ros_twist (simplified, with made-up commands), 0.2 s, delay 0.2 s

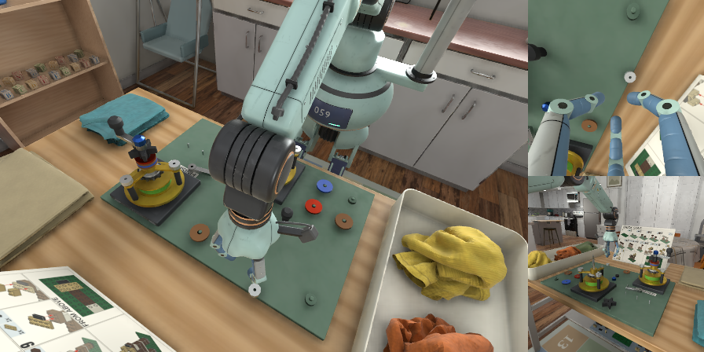R 647 42 103, 0 0 -100, 99 -14 0, 38, tips 0 -27 147, 23 13 147, -24 14 147. Base. Camera 821 136 553, -60 -27 -75, -49 87 8

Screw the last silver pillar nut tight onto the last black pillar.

twist: {linear: {x: 0.019, y: 0.035, z: -0.080}, angular: {x: -0.02, y: -0.03, z: 0.31}}
gripper: {position: 0.039}
thumb: {thumb_x: 0.000, thumb_y: 0.000, thumb_z: 0.000}
index: {index_x: 0.000, index_y: 0.000, index_z: 0.000}
middle: {middle_x: 0.000, middle_y: 0.000, middle_z: 0.000}
cmd_vel: {linear: {x: 0.000, y: 0.000}, angular: {z: 0.00}}
